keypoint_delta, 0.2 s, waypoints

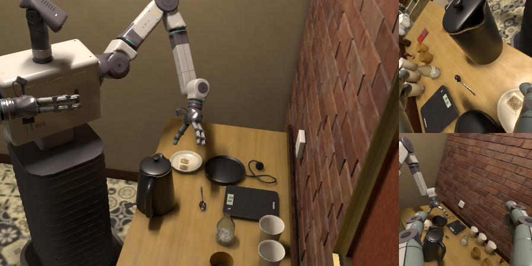R -332 683 1049, 88 7 47, 45 -43 -78, 126, tips 0 -75 146, 12 74 147, -12 74 147. L 9 1085 1378, -15 70 -69, -55 52 65, 126, tips 0 93 133, 12 -92 135, -12 -92 135. Camera 1286, 3 60 80, 100 -5 0

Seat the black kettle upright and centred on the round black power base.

R500499499499501500500502500 L432514478441436450553551542t500501500i500500499m500499500
